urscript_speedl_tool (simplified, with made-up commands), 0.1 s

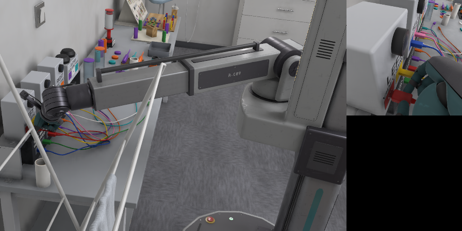R -383 721 1120, -52 86 -4, 12 11 99, 0, tips 17 35 104, 19 60 104, 7 33 70, -8 29 63, -17 31 56. Base. Camera 874, 5 48 88, 99 -10 0

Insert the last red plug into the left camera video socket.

speedl(in_tool([0.010, -0.005, 0.012, 0.00, 0.00, 0.00]), a=5)
rq_move(255)
set_thumb([0.015, 0.062, -0.069])
set_index([0.024, -0.043, -0.071])
set_middle([0.000, 0.000, 0.000])
set_ring([0.000, 0.000, 0.000])
set_little([0.000, 0.000, 0.000])
set_base([0.000, 0.000, 0.00])
